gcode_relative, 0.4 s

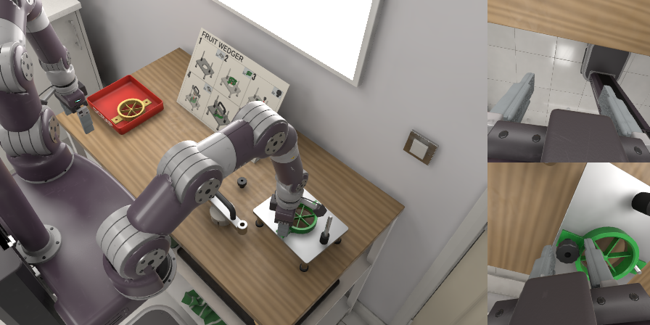R 473 -220 1015, 0 0 -100, 87 49 0, 44. L 239 398 1155, 0 1 -100, 0 -100 -1, 94. Base. Camera -87 -612 2129, 44 44 -78, 71 -70 0

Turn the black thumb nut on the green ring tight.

T1 G91 G1 X-0.8 Y0.3 Z0.0 A-0.1 B0.2 C3.0 S3.8
